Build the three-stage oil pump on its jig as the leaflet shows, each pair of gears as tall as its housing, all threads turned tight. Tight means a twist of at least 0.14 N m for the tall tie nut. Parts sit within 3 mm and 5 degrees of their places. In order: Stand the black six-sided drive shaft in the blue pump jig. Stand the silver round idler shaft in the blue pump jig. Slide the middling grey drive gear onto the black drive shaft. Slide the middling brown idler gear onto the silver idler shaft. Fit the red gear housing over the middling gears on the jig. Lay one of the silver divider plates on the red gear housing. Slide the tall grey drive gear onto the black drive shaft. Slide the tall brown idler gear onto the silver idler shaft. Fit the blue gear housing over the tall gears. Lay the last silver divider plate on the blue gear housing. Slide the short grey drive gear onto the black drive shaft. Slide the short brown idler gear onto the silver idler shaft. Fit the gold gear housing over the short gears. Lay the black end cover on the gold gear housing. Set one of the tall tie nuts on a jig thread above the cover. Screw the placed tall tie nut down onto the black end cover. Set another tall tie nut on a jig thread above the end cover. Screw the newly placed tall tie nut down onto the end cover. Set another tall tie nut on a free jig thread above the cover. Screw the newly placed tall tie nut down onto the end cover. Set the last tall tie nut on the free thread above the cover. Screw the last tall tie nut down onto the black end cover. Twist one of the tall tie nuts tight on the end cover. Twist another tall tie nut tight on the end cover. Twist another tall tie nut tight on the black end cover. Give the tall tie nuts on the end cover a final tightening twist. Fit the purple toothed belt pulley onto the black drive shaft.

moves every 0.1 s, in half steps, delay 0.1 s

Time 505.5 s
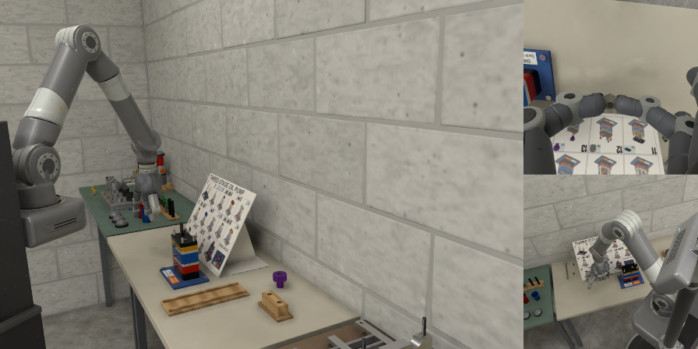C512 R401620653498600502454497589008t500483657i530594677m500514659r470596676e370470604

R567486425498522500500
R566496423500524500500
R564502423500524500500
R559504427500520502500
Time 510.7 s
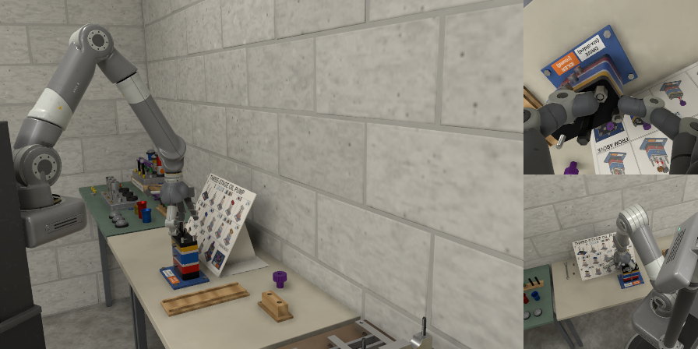C512 R428624625500600500512500599020t500475659i530622659m500518659r470625657e380472600

R474502488
R490500457t500506497
R509498461t500503499
R522498487t500501500
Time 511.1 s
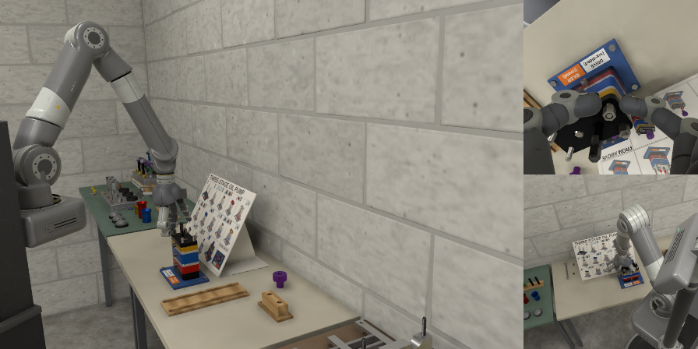C512 R422624621500600500512500599018t500479658i530622659m500520660r470625657e378470597

R528502496t500499501m500496499e510508506
R529502493m500495498e510508508
R523500517t500499500m500494497
R510500545m500493497
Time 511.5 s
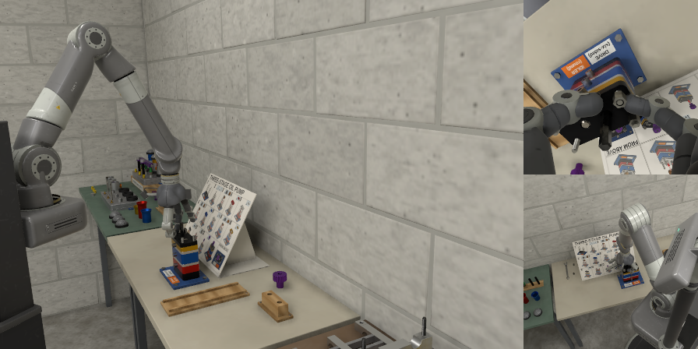C512 R427624620500600500512500599021t500479658i530622659m500523662r470625657e380470598

R493500539m500498499
R477500514m500500501
R467500508m500502501
R467500508t500505499
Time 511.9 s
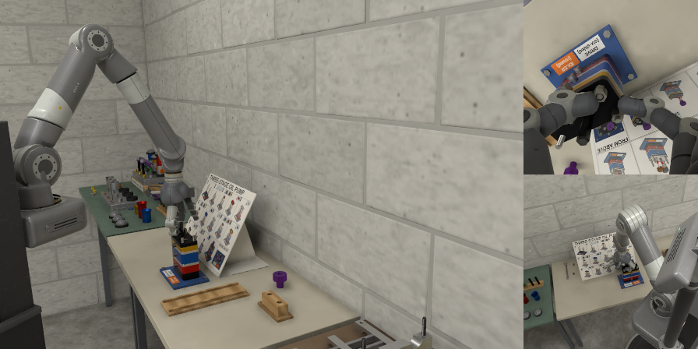C512 R428624625500600500512500599020t500474659i530622659m500518659r470625657e380472600

R476500487t500506498
R492500459t500506497
R507500461t500503499
R520500487t500499500
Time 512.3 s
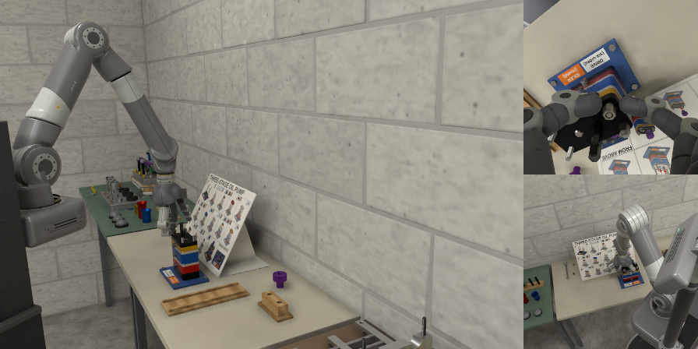C512 R422624621500600500512500599018t500479658i530622659m500520660r470625657e378470598

R528500496t500499501m500497499
R529500493m500495498
R522500515m500494498
R510500545m500494498
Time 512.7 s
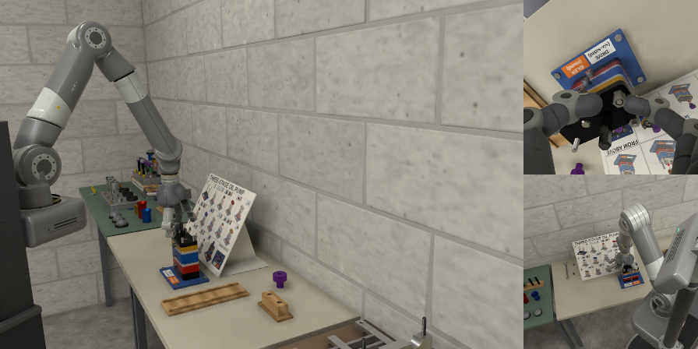C512 R427624620500600500512500599022t500479658i530622659m500523661r470625657e380470597

R493500539
R478502513m500501500
R469500507t500503498
R467500510t500505498
